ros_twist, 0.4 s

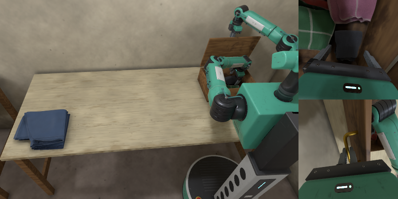R 772 -41 369, 0 0 -100, -100 -5 0, 10. L 679 -139 61, 20 1 -98, 98 7 20, 108. Base. Camera -552 677 1169, 67 -6 -74, -6 -100 3

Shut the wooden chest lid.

right_twist: {linear: {x: 0.000, y: 0.000, z: 0.000}, angular: {x: 0.00, y: 0.00, z: 0.00}}
right_gripper: {position: 0.007}
left_twist: {linear: {x: -0.013, y: 0.001, z: 0.061}, angular: {x: 0.00, y: 0.00, z: 0.00}}
left_gripper: {position: 0.108}
cmd_vel: {linear: {x: 0.000, y: 0.000}, angular: {z: 0.000}}
